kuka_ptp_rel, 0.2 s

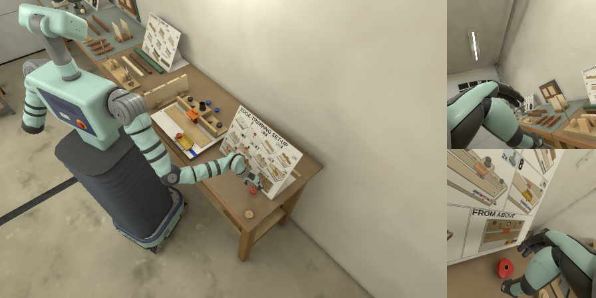R joints -16 32 34 80 27 -70 72, 184 -698 65, 0 0 -100, 14 -99 0, 52, tips 13 7 104, 20 72 105, 5 71 105. L joints -30 18 46 106 102 -23 -35, 252 618 253, 78 14 -61, -46 -54 -71, 60, tips 12 -3 104, 18 -76 105, 4 -76 105. Torso joints 407. Base. Camera -431 -867 1182, 53 29 -80, 47 -88 0

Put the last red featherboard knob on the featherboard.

R: PTP_REL {A1 1.25, A2 0.16, A3 -0.88, A4 -4.42, A5 -1.94, A6 3.83, A7 -0.51}
R: GRIP(52.3)
L: PTP_REL {A1 -0.02, A2 0.01, A3 -0.04, A4 0.05, A5 -0.10, A6 0.05, A7 0.07}
L: GRIP(60.6)
